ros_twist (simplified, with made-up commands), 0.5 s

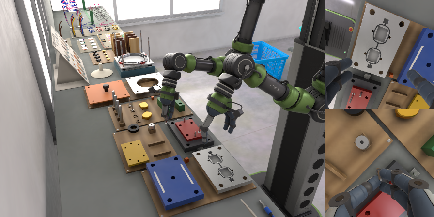R 538 -125 77, 1 -12 -99, -65 -76 9, 0, tips 0 -7 145, 12 8 147, -12 6 146. L 468 164 166, -1 0 -100, 97 26 -1, 88, tips 0 53 146, 12 -52 147, -12 -52 147. Base. Camera 884 830 737, -28 -81 -52, -94 34 -3

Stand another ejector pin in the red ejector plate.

right_twist: {linear: {x: -0.081, y: 0.144, z: 0.000}, angular: {x: -0.01, y: 0.00, z: 0.00}}
right_gripper: {position: 0.000}
right_thumb: {thumb_x: 0.000, thumb_y: 0.000, thumb_z: 0.000}
right_index: {index_x: 0.000, index_y: 0.000, index_z: 0.000}
right_middle: {middle_x: 0.000, middle_y: 0.000, middle_z: 0.000}
left_twist: {linear: {x: 0.000, y: 0.001, z: 0.000}, angular: {x: 0.00, y: 0.00, z: 0.00}}
left_gripper: {position: 0.088}
left_thumb: {thumb_x: 0.000, thumb_y: 0.000, thumb_z: 0.000}
left_index: {index_x: 0.000, index_y: 0.000, index_z: 0.000}
left_middle: {middle_x: 0.000, middle_y: 0.000, middle_z: 0.000}
cmd_vel: {linear: {x: 0.000, y: 0.000}, angular: {z: 0.000}}
